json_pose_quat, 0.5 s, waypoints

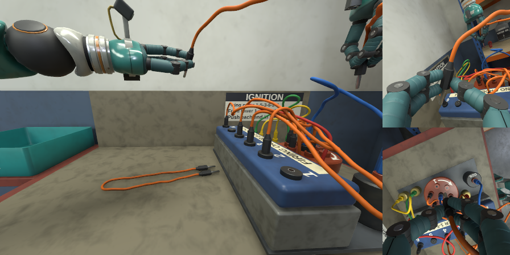R 475 -396 1147, 0 0 -100, -93 36 0, 1, tips 0 -9 144, 12 10 147, -12 8 146. L 521 -17 1147, 36 -93 4, -81 -34 -48, 8, tips 0 13 145, 12 -12 146, -12 -13 146. Base. Head -4 13. Camera 201 -7 1069, 97 -7 -23, -7 -100 0
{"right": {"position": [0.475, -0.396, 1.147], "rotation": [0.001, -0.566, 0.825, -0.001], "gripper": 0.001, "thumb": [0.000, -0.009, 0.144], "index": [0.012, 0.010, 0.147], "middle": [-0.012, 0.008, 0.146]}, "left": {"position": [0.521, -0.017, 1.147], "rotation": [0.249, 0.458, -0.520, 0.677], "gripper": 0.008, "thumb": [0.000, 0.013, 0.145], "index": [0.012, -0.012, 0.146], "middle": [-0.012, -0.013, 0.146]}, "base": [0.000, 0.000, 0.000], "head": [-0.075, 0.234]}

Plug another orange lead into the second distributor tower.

{"right": {"position": [0.486, -0.377, 1.077], "rotation": [0.033, -0.565, 0.820, 0.085], "gripper": 0.000, "thumb": [0.000, 0.012, 0.132], "index": [0.012, -0.009, 0.138], "middle": [-0.012, -0.008, 0.137]}, "left": {"position": [0.521, -0.016, 1.148], "rotation": [0.247, 0.460, -0.523, 0.674], "gripper": 0.000, "thumb": [0.000, 0.001, 0.140], "index": [0.012, -0.002, 0.142], "middle": [-0.012, -0.001, 0.141]}, "head": [-0.079, 0.234]}
